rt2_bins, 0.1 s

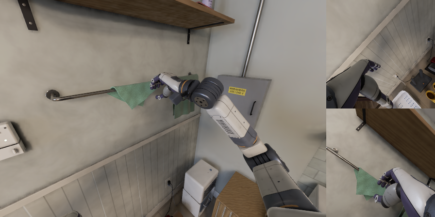R 589 -240 1462, 76 22 -61, 59 16 79, 28, tips 15 25 124, 21 68 125, 4 68 125, -13 69 121, -27 71 109. L 483 136 990, 0 -1 -100, -100 3 0, 96, tips 15 12 123, 21 -106 124, 4 -106 125, -13 -107 122, -28 -104 102. Base. Head -27 23. Camera 133 -42 1598, 82 -42 -39, -45 -89 0

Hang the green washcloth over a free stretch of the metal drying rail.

1 128 128 128 128 128 128 180 128 128 128 128 128 128 128 128 128 128 128 128 128 128 128 128 128 128 128 128 128 0 128 128 128 128 128 128 128 128 128 128 128 128 128 128 128 128 128 128 128 128
